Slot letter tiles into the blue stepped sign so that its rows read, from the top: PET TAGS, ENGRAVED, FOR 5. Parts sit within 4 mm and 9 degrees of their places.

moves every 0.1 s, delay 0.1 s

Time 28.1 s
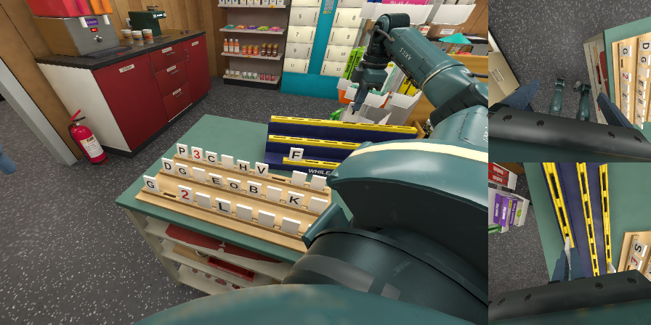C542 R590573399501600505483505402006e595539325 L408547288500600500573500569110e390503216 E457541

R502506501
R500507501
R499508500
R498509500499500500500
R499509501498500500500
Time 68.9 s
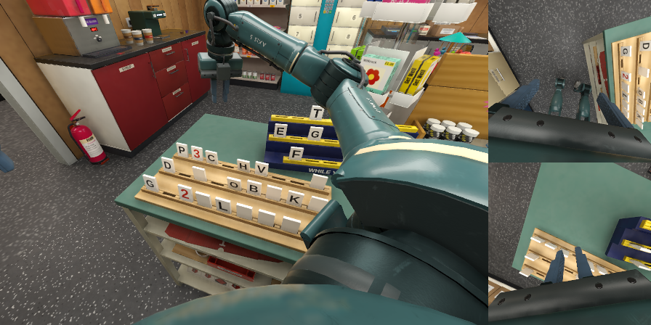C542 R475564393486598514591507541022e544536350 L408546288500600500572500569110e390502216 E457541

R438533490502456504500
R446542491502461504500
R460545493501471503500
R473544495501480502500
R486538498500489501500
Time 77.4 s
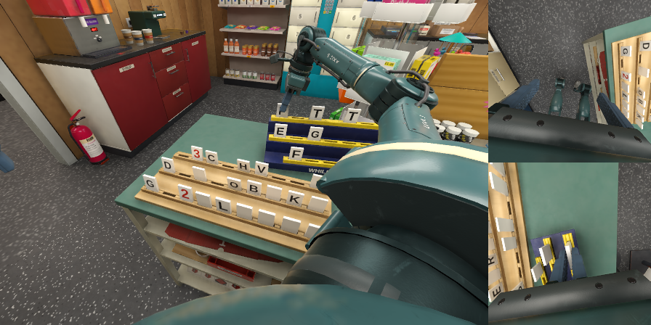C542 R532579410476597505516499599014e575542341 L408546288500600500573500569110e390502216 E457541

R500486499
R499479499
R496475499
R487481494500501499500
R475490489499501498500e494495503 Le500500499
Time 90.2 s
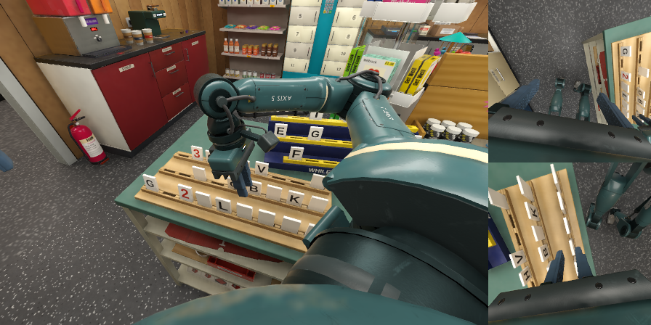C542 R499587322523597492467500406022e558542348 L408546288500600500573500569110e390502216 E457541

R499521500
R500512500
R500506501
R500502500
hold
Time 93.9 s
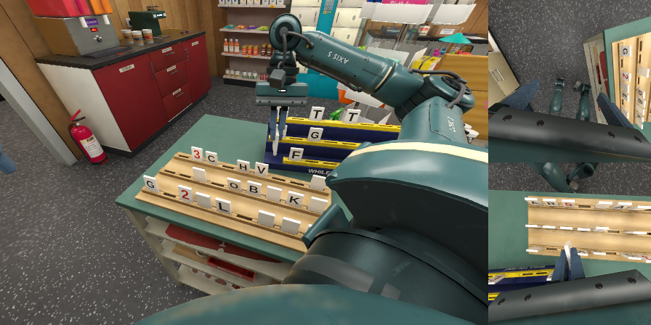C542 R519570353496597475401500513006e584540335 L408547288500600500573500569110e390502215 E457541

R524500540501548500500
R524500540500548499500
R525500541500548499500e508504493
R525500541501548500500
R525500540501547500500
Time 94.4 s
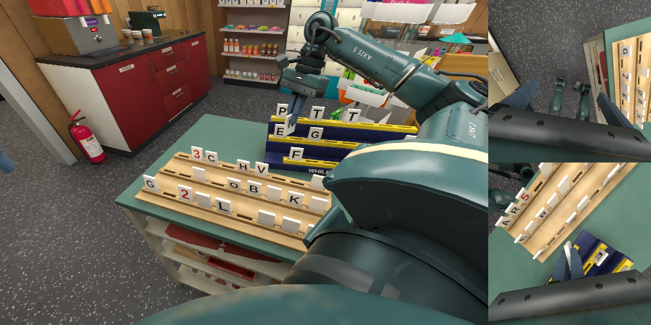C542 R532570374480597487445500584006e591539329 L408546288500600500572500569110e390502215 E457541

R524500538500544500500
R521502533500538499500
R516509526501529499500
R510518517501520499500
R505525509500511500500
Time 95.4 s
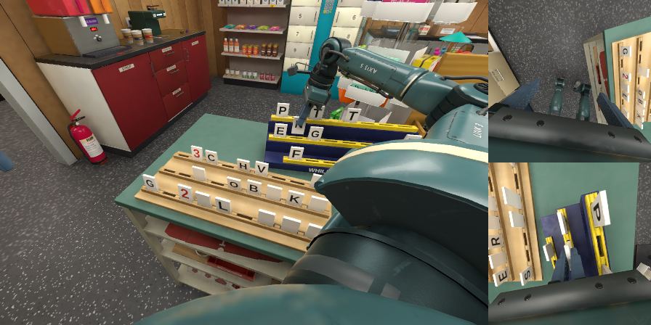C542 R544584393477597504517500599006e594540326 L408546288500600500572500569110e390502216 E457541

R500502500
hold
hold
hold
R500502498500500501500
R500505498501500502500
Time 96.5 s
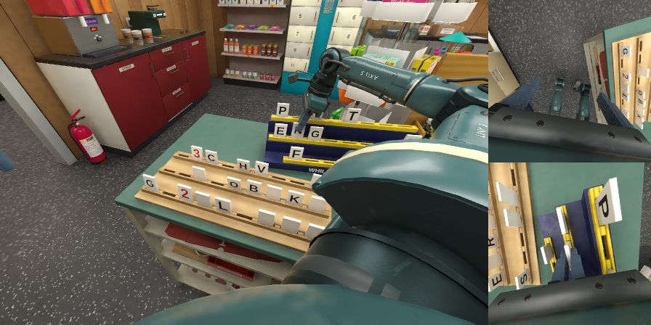C542 R544589392475597505516499599006e595539325 L408546288500600500572500569110e390502216 E457541

R500507500
hold
hold
hold
R500501500500500500516
R500499500
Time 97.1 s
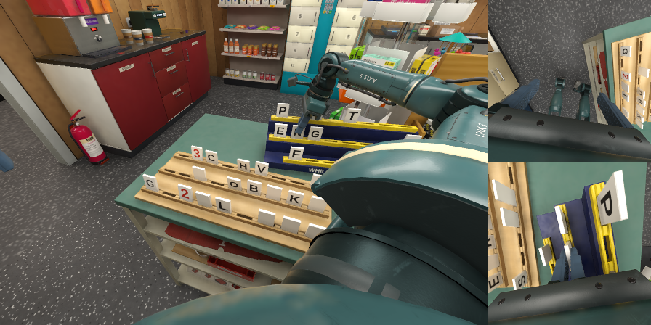C542 R544590392475597505516499599006e595539325 L408546288500600500573500569110e390502216 E457541

R500494500
R500487500
R499476499
R497468498
R488469495500501499500
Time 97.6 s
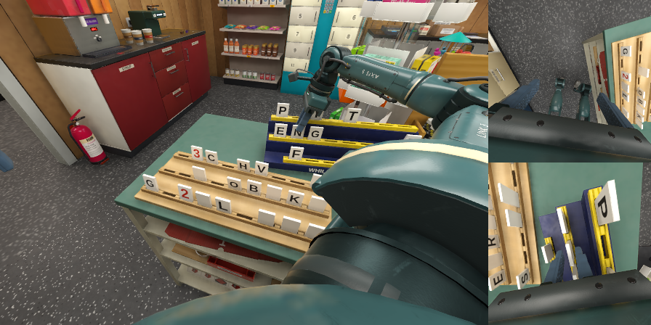C542 R544585392475597505516499599022e595539324 L408546288500600500572500569110e390502216 E457541

R477477490499502498500
R462488484499502496500
R450496479499502495500
R443500476499503495500
R441500475499504495500
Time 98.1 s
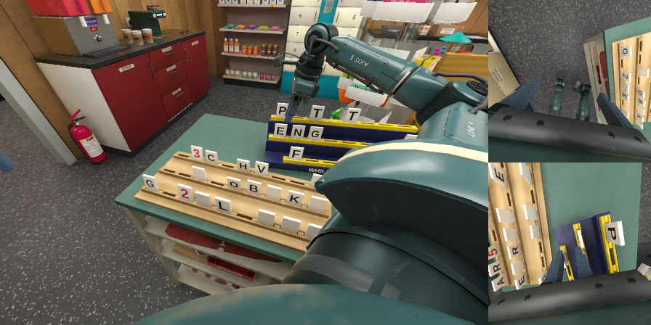C542 R529575385480598505519499598022e590540330 L408546288500600500572500569110e390502216 E457541

R440500474498504495500
R439500474498504495500e460502527
R439500474499503495500e455500526
R440500473499503495500
R441501473498504495500
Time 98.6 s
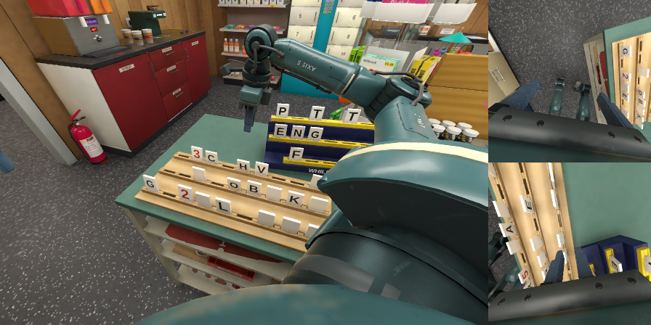C542 R498576372489599503525499597022e570542343 L408546288500600500573500569110e390502216 E457541

R441502475498504496500
R447508477498503496500
R454517480499503496500
R467527485
R478533491499501499500
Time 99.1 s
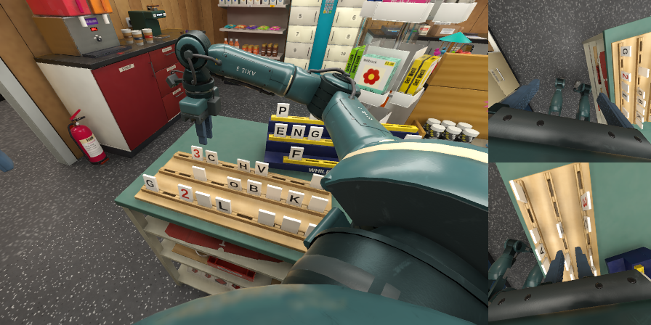C542 R470579359498600501531500595022e543543350 L408546288500600500572500569110e390502216 E457541

R489534496
R495531498
R499524499
R501517500
R501509501
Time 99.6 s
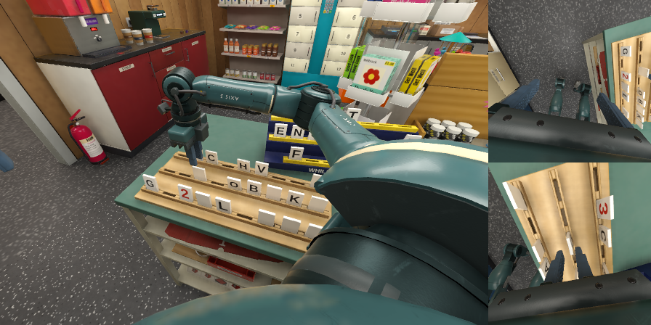C542 R463595356499600500532500595022e538550350 L408546288500600500573500569110e390502216 E457541

R500504500
R500501500
hold
hold
R500505500
R500511499500500499500
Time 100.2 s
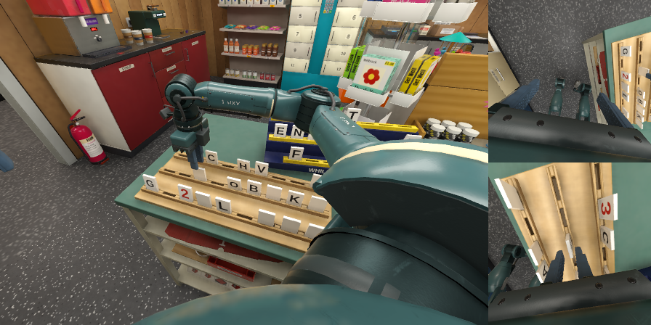C542 R464597356499600500532500595022e538551350 L408546288500600500572500569110e390502216 E457541

R500516499
R499517500
R500516500499499500500
R500512500
R500507500500500500500
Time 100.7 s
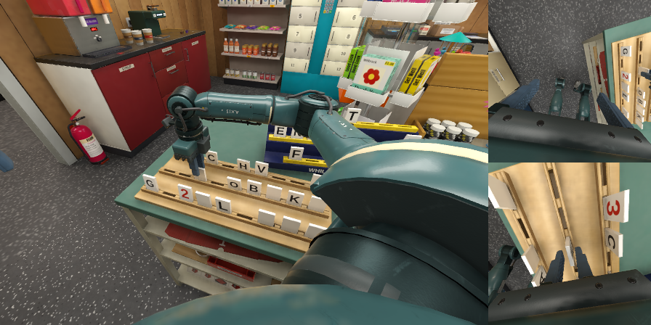C542 R464605356500600499532501595022e538553350 L408546288500600500572500569110e390502216 E457541

R500504500500500500478
R500502500500500500500
hold
hold
hold
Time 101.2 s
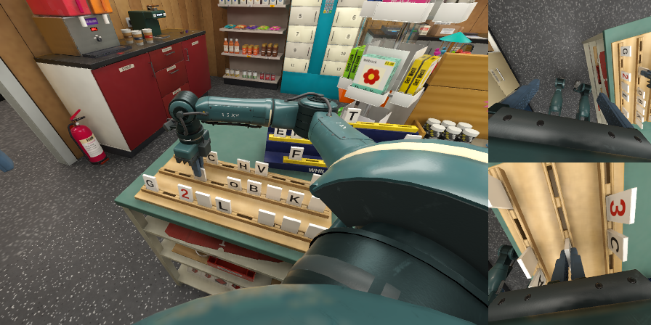C542 R464607356500600499532501595007e538554349 L408546288500600500572500569110e390502216 E457541

hold
R500499500
R500495500
R500488500
R501474501500501500500e500486502
R503460502500503500500
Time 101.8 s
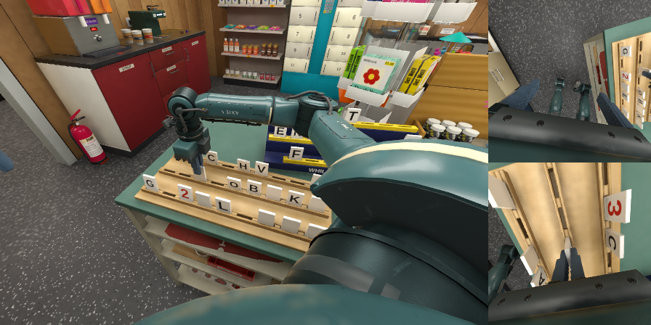C542 R464603356500600499532501595006e538553350 L408546288500600500572500569110e390502216 E457541

R511451506500511500500
R520448511500520500500
R531446519500531500500
R540446524500540500500e528472497 Le500500499
R545447527500546499500e530466495
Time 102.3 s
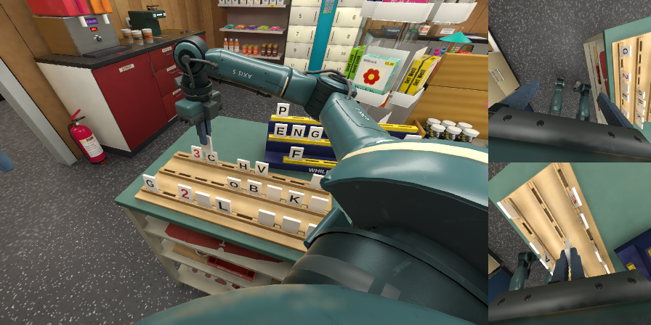C542 R473577362499600499562501578006e543543350 L408546288500600500573500569110e390502216 E457541

R547448528500548499500e530464492
R547452529500548500500e528468490
R547460529500548500500e525474489
R547473529500548500500e523484490
R547486529500549499500e520494492
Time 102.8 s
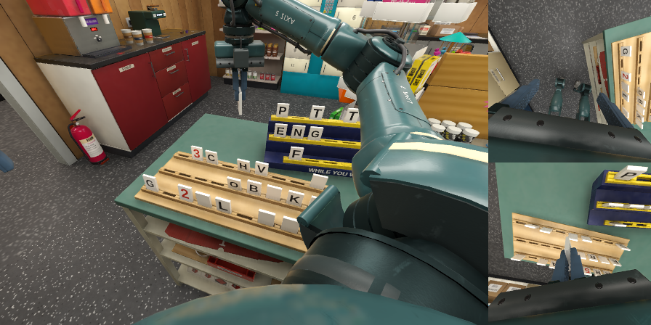C542 R497553377499600499600501504006e559527346 L408546288500600500572500569110e390502216 E457541

R547495529500549499500e519501493
R547499529500548499500
R547500529500548499500
R547501529500548499500
R546500528501548500500
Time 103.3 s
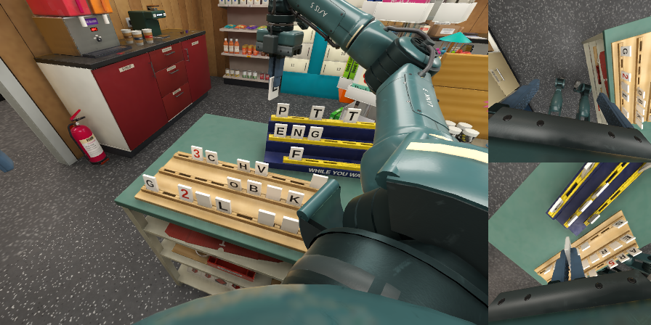C542 R522551393500600499568499426006e568527343 L408546288500600500573500569110e390502216 E457541

R546500528501547500500
R542504526500544499500
R537511523500539499500
R527522517500529499500
R519530512501519500500
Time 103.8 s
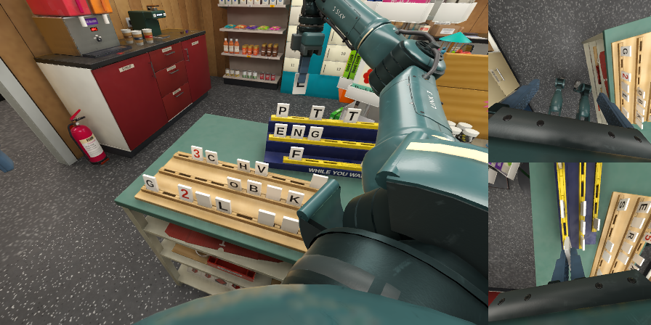C542 R543554406500600499497499400006e570528342 L408546288500600500573500569110e390502215 E457541

R510533507500510500500
R504531503500504500500
R500525500
R500518500
R499510500
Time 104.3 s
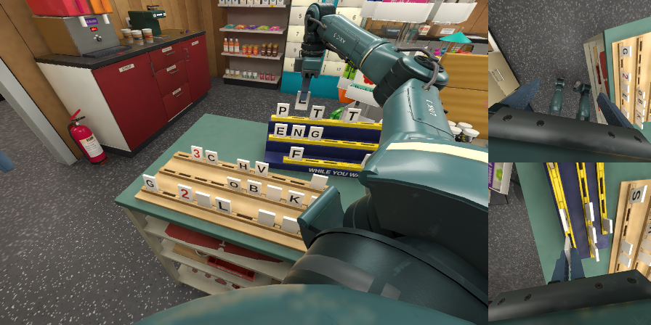C542 R547569408500600500483500401006e574533341 L408546288500600500572500569110e390502215 E457541

R499505500
hold
hold
hold
R501501498
R501502497501500500500
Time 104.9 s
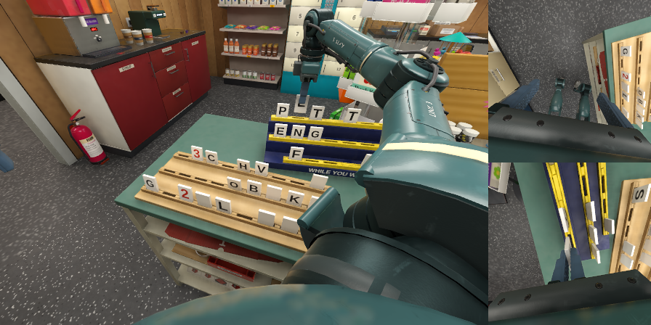C542 R547571408500600500484500401006e574534341 L408546288500600500572500569110e390502216 E457541

R501503497
R501503498
R500505499
R498508500
R498510501
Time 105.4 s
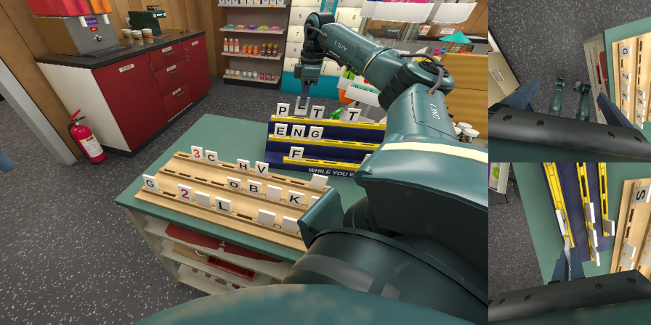C542 R547573407500600500484500401006e576535340 L408546288500600500573500569110e390502216 E457541

R498510501
R500508500
R501506500
R502504500
hold
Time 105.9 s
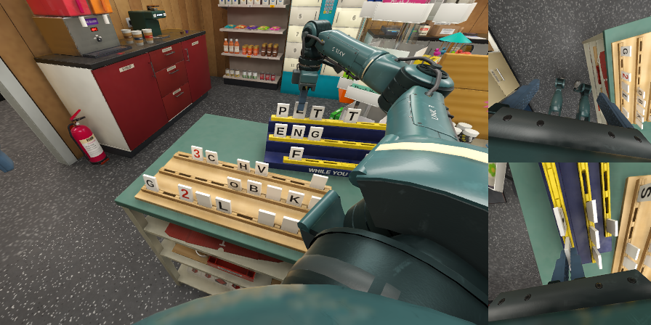C542 R547577407499600501484500401006e577536340 L408546288500600500573500569110e390502216 E457541

hold
hold
R501500500500500500516
R500499500
R499493500
R499486500
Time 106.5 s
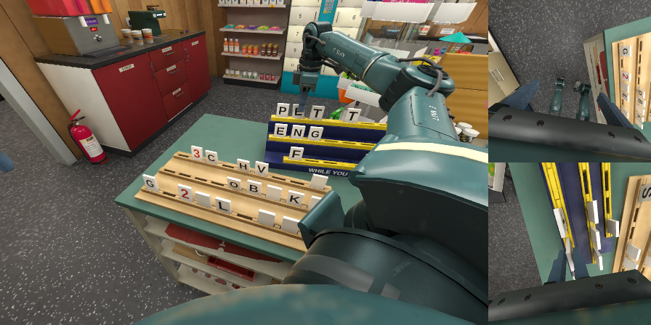C542 R547578407499600501484500401019e577536339 L408546288500600500572500569110e390502216 E457541

R498474499500499500500e495490502
R495466497500496500500e493487503
R483468491500488500500
R470479485501478500500
R455490478501467500500
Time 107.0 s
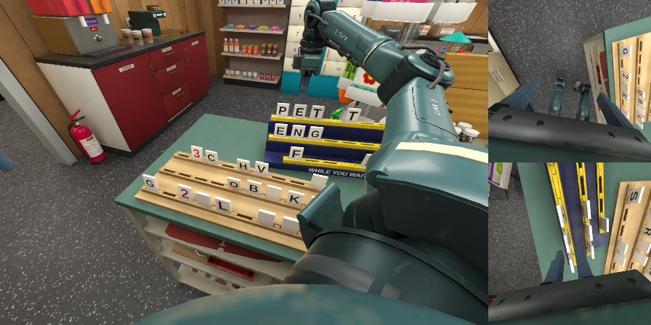C542 R544565406499600501491500400022e575532340 L408546288500600500572500569110e390502216 E457541

R444497472501459500500
R437500468501455500500
R436500468501454500500
R436500468501454501500e478491509
R435501468501453501500
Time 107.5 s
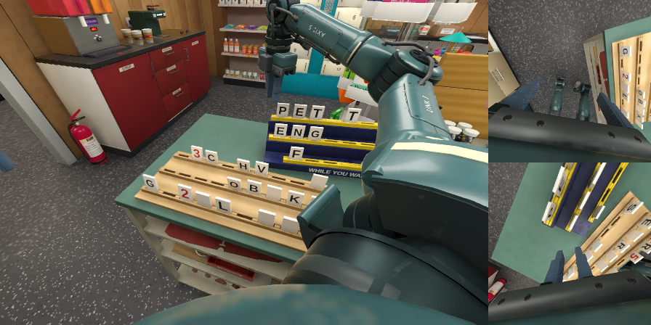C542 R516562391498600502558503419022e570531343 L408546288500600500572500569110e390502216 E457541

R435500467501453501500
R435500467500453501500
R435500467500453502500
R435500467500454502500
R435500466500454502500
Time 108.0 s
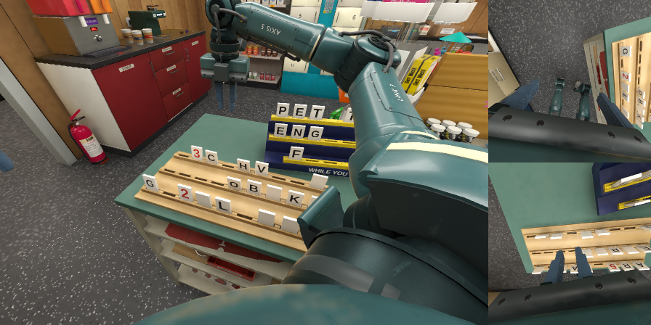C542 R482562374495600500599505489022e552527348 L408546288500600500572500569110e390502216 E457541

R436502467500453502500e448494502
R436509467499453502500e447496498
R437518467499454501500e445503495
R440532469499456501500
R445543472499460501500
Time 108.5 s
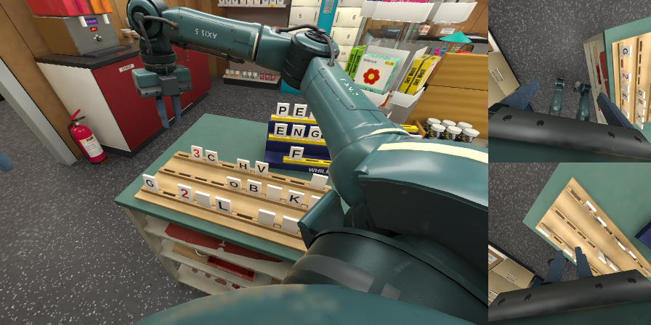C542 R449566357495600495574507566022e525525348 L408546288500600500572500569110e390502216 E457541

R457549478499468502500
R470548485500477502500
R484542493500488501500
R493535498500495500500
R498526500
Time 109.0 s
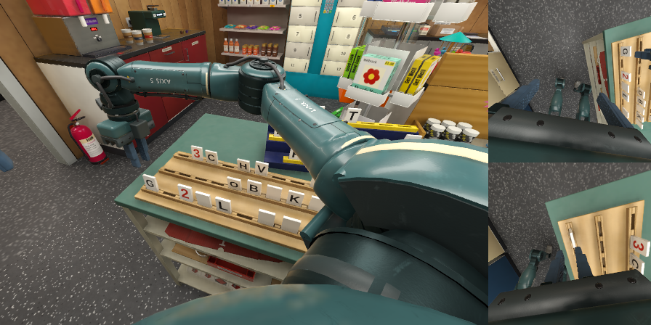C542 R429589346497600491532509594022e506536344 L408546288500600500573500569110e390502216 E457541

R500518500
R500510500
R500505501
R500501501
hold
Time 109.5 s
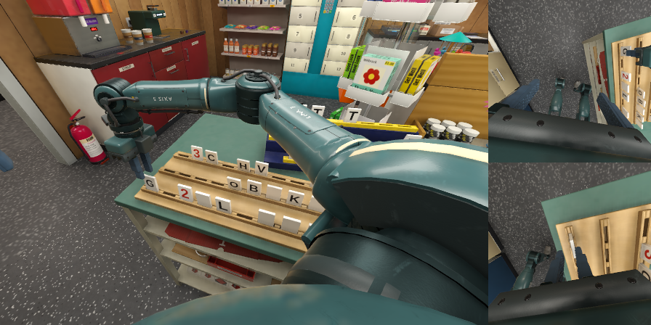C542 R429597346497600491531509594022e505540344 L408546288500600500573500569110e390502216 E457541

hold
R501505501500500501500
R501510502
R501515501
R500516500
R500514500
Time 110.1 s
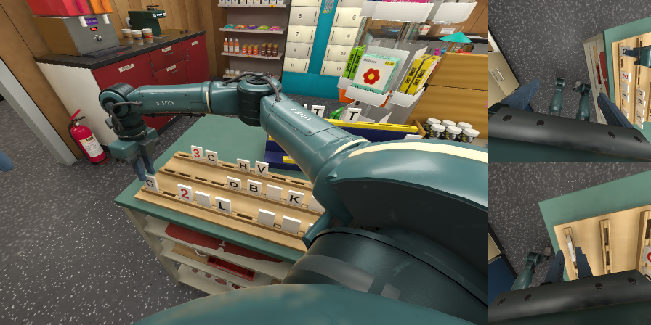C542 R429601346496600491531510594022e506542344 L408546288500600500572500569110e390502216 E457541

R500511500
R500507500
R500504500
hold
hold
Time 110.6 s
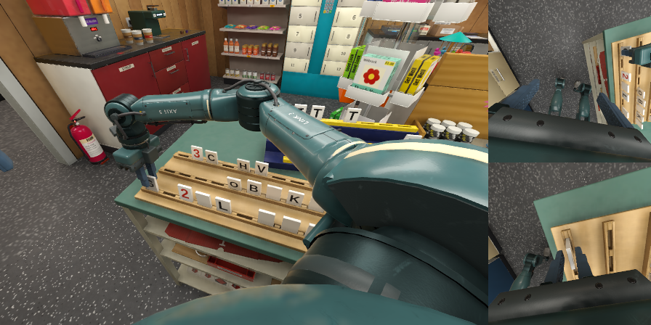C542 R429606346496600491531510594022e506545344 L408546288500600500572500569110e390502216 E457541

R500499500500500500478
hold
hold
hold
hold
